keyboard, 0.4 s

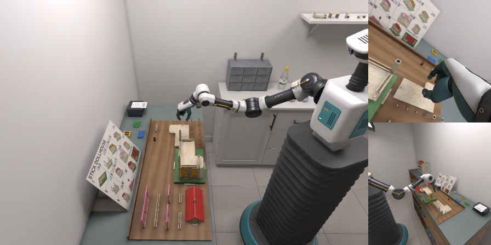R -2 900 1133, -2 100 1, -100 -2 7, 15, tips 15 26 124, 15 69 125, 6 43 74, -10 40 65, -21 39 59. Base. Camera 1119, 0 63 77, 100 0 0

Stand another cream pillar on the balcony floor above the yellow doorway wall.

> d30 f45 w70 q1 l1
